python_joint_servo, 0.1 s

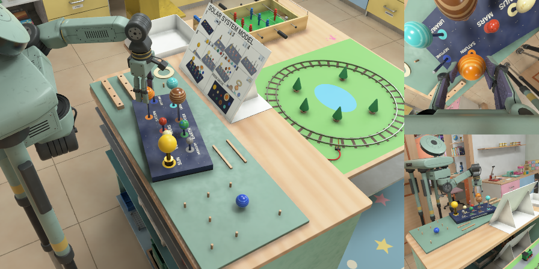R joints -76 106 68 123 65 99 9, 586 67 152, 0 0 -100, -87 -50 0, 55. Torso joints 579. Base. Camera -17 -914 1029, 48 55 -69, 75 -66 0
arm.servo_j([-1.327, 1.851, 1.193, 2.140, 1.131, 1.720, 0.154])
arm.gripper.move(0.055)
torso.move(0.579)
base.move(0.000, 0.000, 0.000)

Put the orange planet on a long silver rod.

arm.servo_j([-1.327, 1.846, 1.201, 2.145, 1.140, 1.715, 0.153])
arm.gripper.move(0.046)
